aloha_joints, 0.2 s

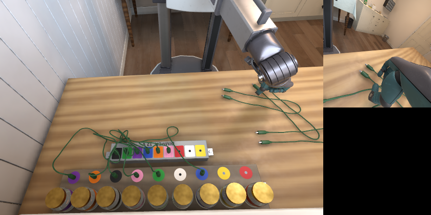R joints -21 82 166 33 -98 -107, 552 290 35, -7 -6 -100, -64 77 0, 7, tips 17 29 104, 18 66 105, 6 36 87, -9 31 78, -18 32 71. Torso joints 609. Base. Camera 1026 -17 582, -55 -11 -83, -12 99 -5
[-0.360, 1.423, 0.166, 0.582, -1.715, -1.875, 0.08, 0.017, 0.029, 0.104, 0.018, 0.066, 0.105, 0.006, 0.036, 0.087, -0.009, 0.031, 0.078, -0.018, 0.032, 0.071, 0.609, 0.000, 0.000, 0.000]

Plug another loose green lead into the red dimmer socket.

[-0.359, 1.415, 0.165, 0.581, -1.727, -1.851, 0.08, 0.017, 0.028, 0.105, 0.017, 0.067, 0.105, 0.006, 0.036, 0.087, -0.009, 0.031, 0.077, -0.018, 0.033, 0.071, 0.609, 0.000, 0.000, 0.000]
